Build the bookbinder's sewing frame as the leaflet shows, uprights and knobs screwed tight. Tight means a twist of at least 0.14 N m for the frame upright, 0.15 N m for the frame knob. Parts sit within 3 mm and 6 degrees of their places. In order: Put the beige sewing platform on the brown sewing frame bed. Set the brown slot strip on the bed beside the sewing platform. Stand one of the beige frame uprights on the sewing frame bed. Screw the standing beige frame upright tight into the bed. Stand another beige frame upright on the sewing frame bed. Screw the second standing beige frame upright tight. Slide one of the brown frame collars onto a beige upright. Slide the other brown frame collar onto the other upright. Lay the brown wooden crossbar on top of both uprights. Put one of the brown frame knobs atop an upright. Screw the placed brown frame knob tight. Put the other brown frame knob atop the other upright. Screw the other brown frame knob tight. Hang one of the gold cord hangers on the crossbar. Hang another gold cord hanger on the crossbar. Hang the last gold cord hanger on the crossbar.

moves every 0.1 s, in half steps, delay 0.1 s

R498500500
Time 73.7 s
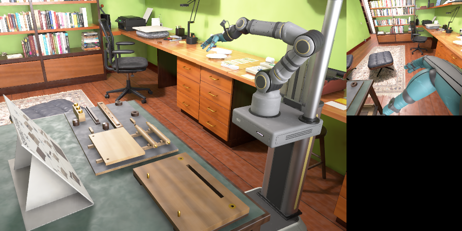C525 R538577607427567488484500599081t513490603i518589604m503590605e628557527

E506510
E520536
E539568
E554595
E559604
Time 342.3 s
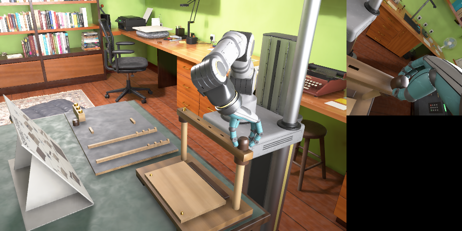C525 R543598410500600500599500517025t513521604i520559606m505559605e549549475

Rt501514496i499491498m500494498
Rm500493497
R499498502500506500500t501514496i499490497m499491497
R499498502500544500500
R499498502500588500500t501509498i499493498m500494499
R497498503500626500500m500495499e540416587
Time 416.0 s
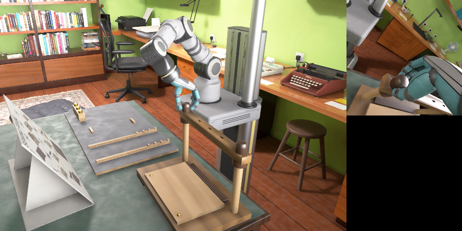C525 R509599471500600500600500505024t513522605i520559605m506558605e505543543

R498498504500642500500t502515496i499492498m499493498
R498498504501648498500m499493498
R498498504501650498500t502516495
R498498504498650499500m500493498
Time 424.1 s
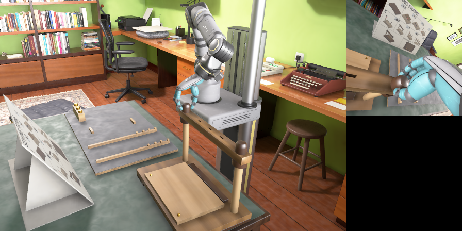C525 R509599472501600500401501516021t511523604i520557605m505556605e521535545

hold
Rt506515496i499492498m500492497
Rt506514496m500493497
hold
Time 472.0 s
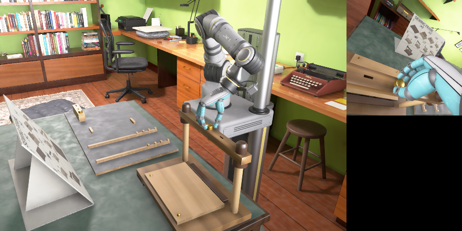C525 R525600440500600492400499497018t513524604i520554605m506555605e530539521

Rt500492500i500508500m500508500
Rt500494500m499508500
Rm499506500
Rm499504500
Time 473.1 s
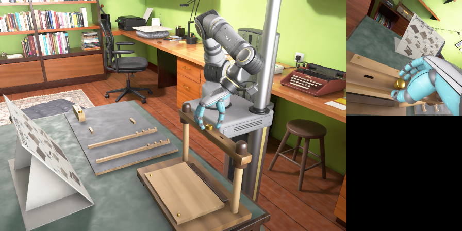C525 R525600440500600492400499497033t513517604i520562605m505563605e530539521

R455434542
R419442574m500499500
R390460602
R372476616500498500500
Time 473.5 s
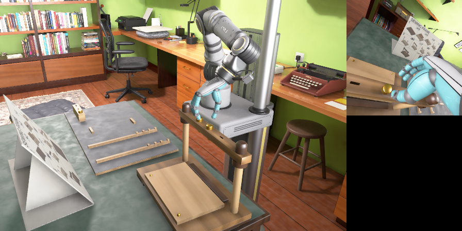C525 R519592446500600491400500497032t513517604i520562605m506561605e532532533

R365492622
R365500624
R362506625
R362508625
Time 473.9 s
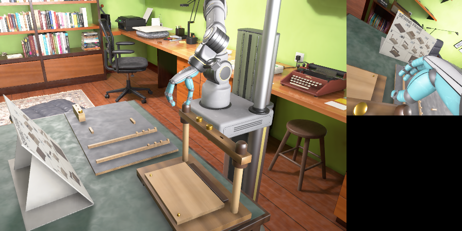C525 R499590464500600491400500496032t513517604i520562605m505561605e543526548

R362510625
R362512625497500501500
R364516626
R364518626
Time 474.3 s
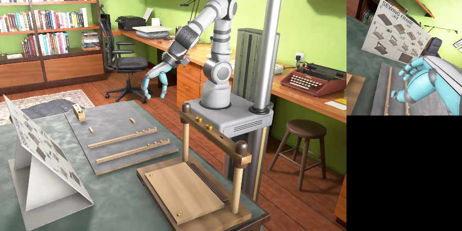C525 R478592483500600490400500496032t513517604i520562605m505561605e549526552

R364522626
R363524623500498500500
R363526623
R365528624
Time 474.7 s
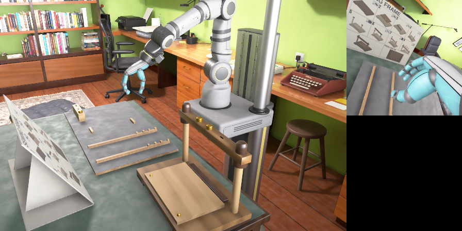C525 R457595502501599490400500495032t513517604i520562605m505561605e543526553

R365532624499500502500
R365534624
R365538624499500502500
R366540625e392534531
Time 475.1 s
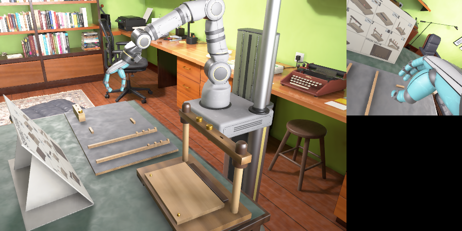C525 R437600520501599489400500495032t513517604i520562605m505561605e530528554

R367544623499498502500
R368548621
R370554617
R370560616
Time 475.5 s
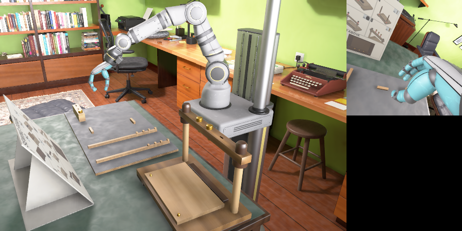C525 R416607539501599489400500494032t513517604i520562605m505561605e513536561

R374568613
R377578610
R388594601499500502500
R402608588
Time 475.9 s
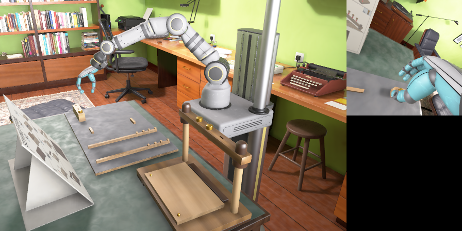C525 R397617557501599488400500494032t513517604i520562605m505561605e496552569

R431610562
R458598536499500502500
R481568513
R492538503
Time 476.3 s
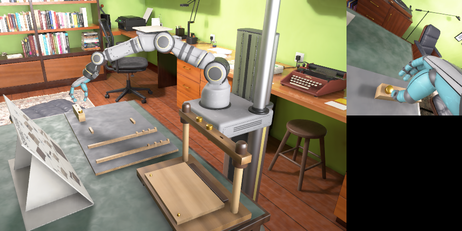C525 R386633567501599488400500493032t513517604i520562605m505561605e487568572

R498516499
hold
hold
hold
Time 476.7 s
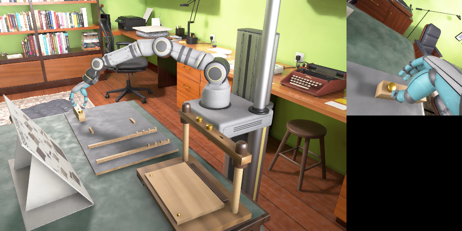C525 R386637567500599488400500493032t513517604i520562605m505561605e487569572

hold
hold
R501500498
R503500497
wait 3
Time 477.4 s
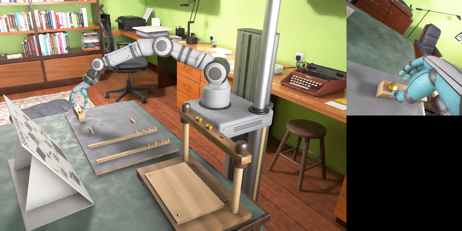C525 R386637567500599488400499493032t513517604i520562605m505561605e487569572

hold
R499514497501498498500
R498528495t500502500i500497500m500497500
R498538495t500508500i500491500m500492500
R499538497500498500500t500505500i500495500m500496500
R501530498t500505499i499497499m500498499
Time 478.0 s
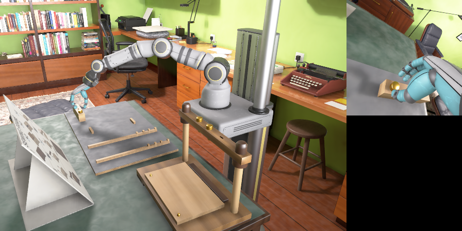C525 R386641566501599488400500493024t513521604i521557606m505557605e486572572

R500516500t500501500i499497500m500498500
Rt500503500i500495500m500496500
Ri500496500
Rt500503500i500497500m500496500
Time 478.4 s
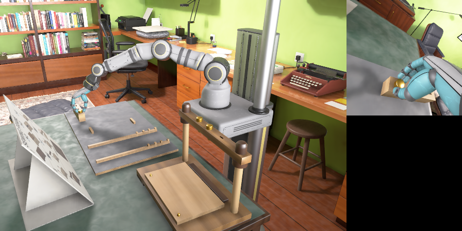C525 R386643566501599488400500492018t513523604i520554605m505555605e486573572

Rt500499500i500499500m501500500
Rt500505499i499497499m500498499
Rt501510497i499495498m500496498
R500496500t501513496i499494498m499494497
R500478500t501510497m500495498
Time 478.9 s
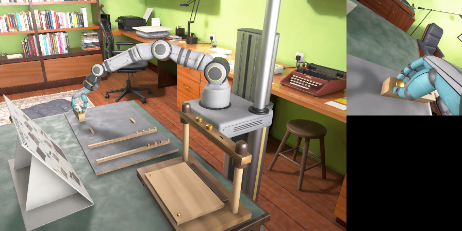C525 R386643566501599488400500492014t513526604i520551605m505553605e486573572

R500456500t500507498i499495499
R500432500m500496499
R500418500
R500416500
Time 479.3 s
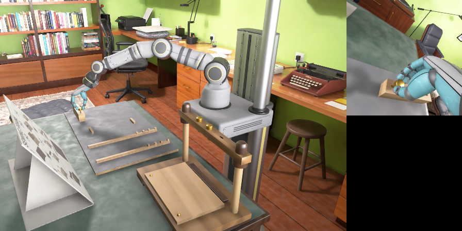C525 R386637566501599488400500492014t513526604i520551605m505552605e487569572

R500426500
R501450498
hold
hold
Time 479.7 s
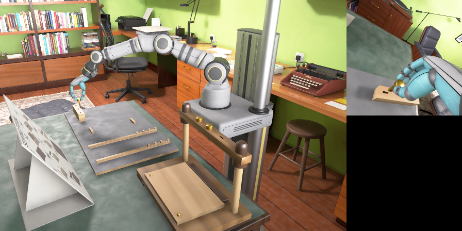C525 R386627566501599488400500492013t513526604i520551605m505552605e488566571

R500496500
hold
hold
B500501500
B501510500
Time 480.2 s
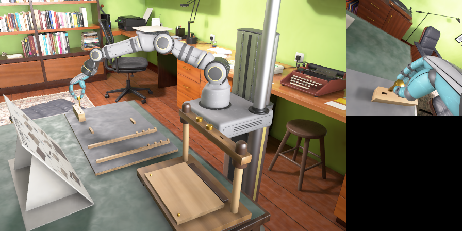C525 R386626566501599488400500492013t513526604i520551605m505552605e488565571

B501525500
B502540500
B502546500
B502542500
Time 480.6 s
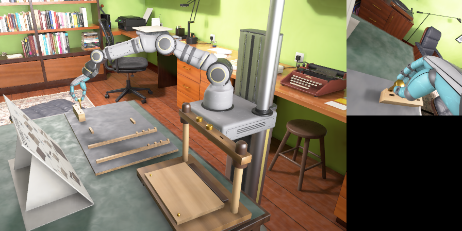C525 R391626556501599488400500492013t513526604i520551605m505552605e494565559

B501528500
hold
hold
hold
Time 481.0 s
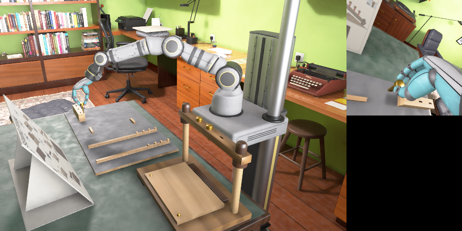C525 R395626547501599488400500492013t513526604i520551605m505552605e497566553

hold
hold
hold
hold
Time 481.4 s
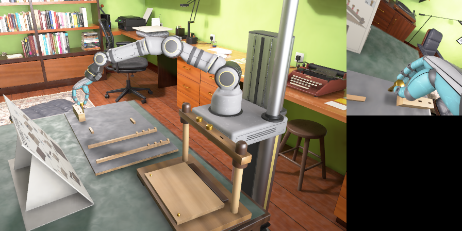C525 R395626548501599488400500492013t513526604i520551605m505552605e497565553

R521490481
R547480457
R580466428
R606458409
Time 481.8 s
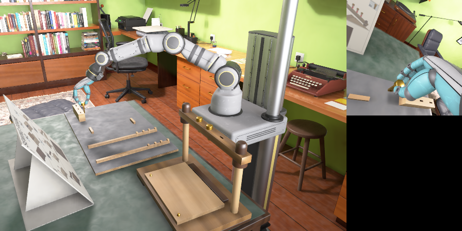C525 R400624543501599488400500492013t513526604i520551605m505552605e501557552

R622452396t501510497m500495498
R630450389t501511497i500494498m500494498
R633450386t501512497
R633450386499502497500i499493498
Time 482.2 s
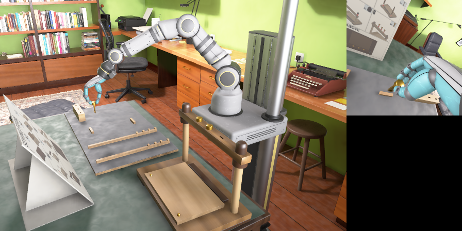C525 R419616526500599488400499492013t513526604i520551605m506552605e516540545

R631450385m499494497
R631450385m499493497
R631450385
R631450385
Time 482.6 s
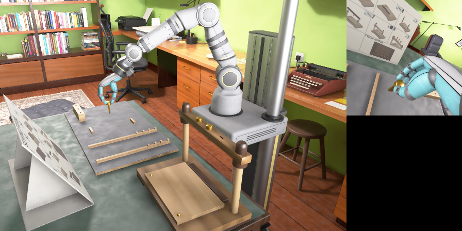C525 R436610511500599488400500493013t513526604i520550605m505552605e529532538

R631450385
R631452385501502498500
R630452383
R630452383
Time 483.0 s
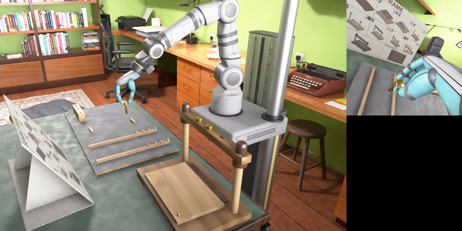C525 R459602491501599488400500494013t513526604i520550605m505551605e549526535

R630452383500502500500
R630454384
R630456384
R630456384
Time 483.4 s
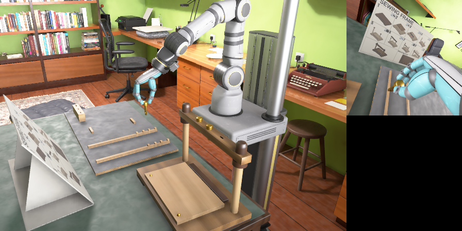C525 R479595473500599488400499495013t513526604i520550605m505551605e559526536

R631456385499502497500
R631458385
R632460383
R632464383
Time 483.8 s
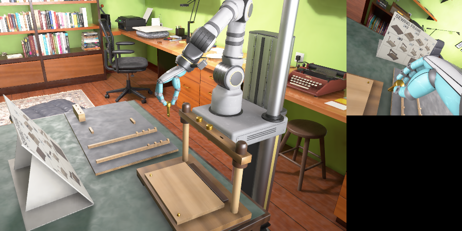C525 R499588455500599488400500496013t513526604i520550605m505551605e559526534

R632466383t501513496i499494498m500495498
R632470383
R631478387
R623492395e432538396
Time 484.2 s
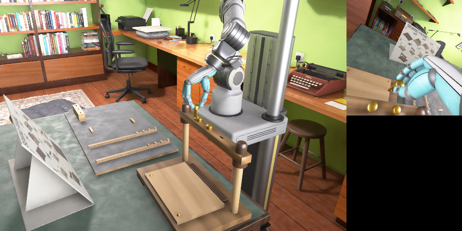C525 R520583437501599488400500496013t513526604i520550605m505552605e549528525

R593516418
R557536449
R527536475
R510526491
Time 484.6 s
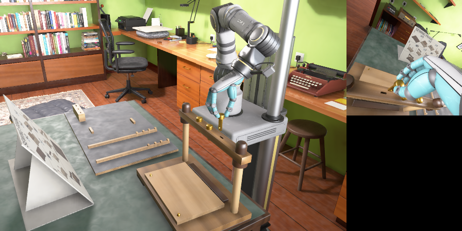C525 R532587426501599488400500496013t513526604i520550605m505552605e542533513

hold
hold
hold
hold
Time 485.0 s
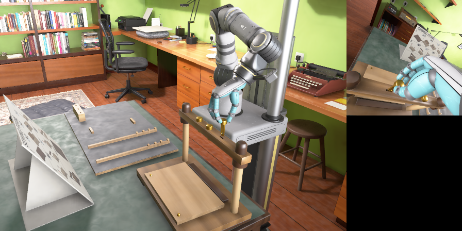C525 R532589426501599488400500495013t513526604i520550605m505552605e542533512

hold
hold
R497498503500502500500
R496498505
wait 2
R497498503
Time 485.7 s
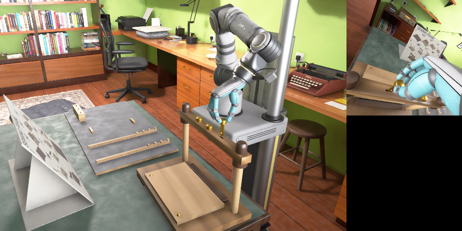C525 R532589426501599488400500496013t513526604i520550605m505552605e542533512

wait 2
R497500501
R498502499499502502500
R498504499
R497504501
R497506501
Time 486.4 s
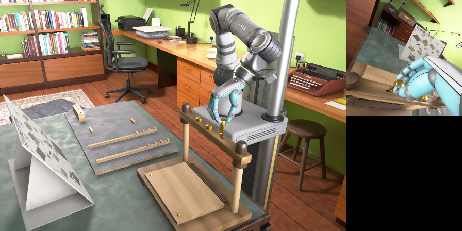C525 R532589426500599488400499497013t513526604i520550605m505552605e542533512

R497508501
R497510501
R497510501
hold
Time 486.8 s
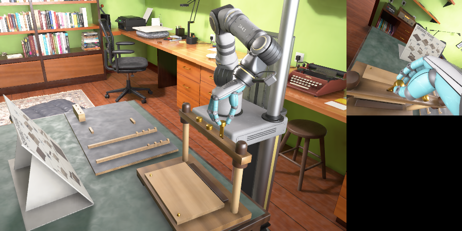C525 R532591426500599488400499497013t513526604i520550605m505552605e542533512

hold
hold
hold
R498516504
R498532504
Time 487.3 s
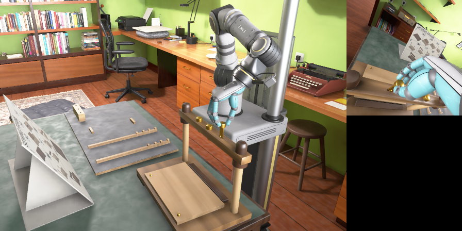C525 R532591426500599488400499497013t513526604i520550605m505552605e542534511

R497546501
R497550501t501510497i499495498m500496498
R497538501t500503499i500498499m500499499
Rt500499500i500501500m500501500
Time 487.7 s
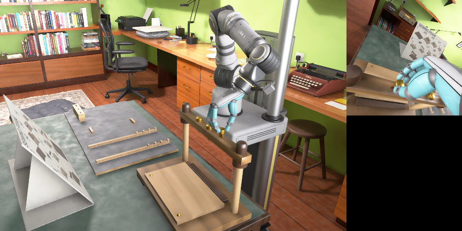C525 R532598426500599488400499497013t513526604i520550605m505552605e541534510

Rt500499500i500501500m500501500
Rt500498500i500502500m500502500
Rt500498500i500503500m500502500
Rt500494500i500507500m500505500
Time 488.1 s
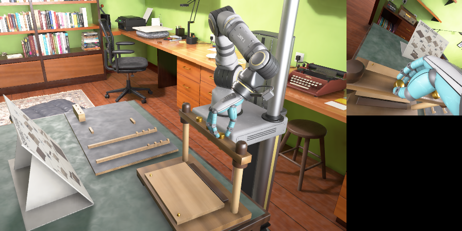C525 R532600426500599488400499497017t513523604i520552605m505554605e541535510

Rt500494500i500509500m500507500
hold
hold
hold
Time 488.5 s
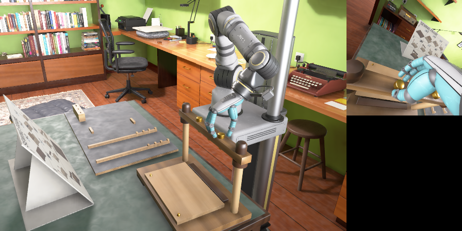C525 R532600426500599488400499497030t513518604i521560605m505560605e541535510

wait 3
R499476502
R505452504t500497500i499502500m500503500
R522428514t500492500i499508500m500509500
R546420529t500487500i500513500m500514500
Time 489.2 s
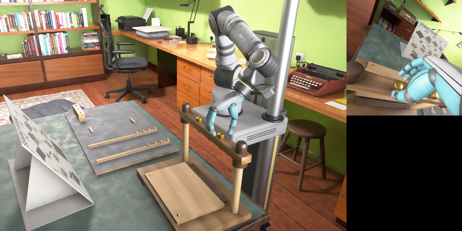C525 R532596426500599488400499497034t512516604i520563605m505563605e542534511

R574426546t500483500i500516500m500516500
R595434557
R605444564
R607448565
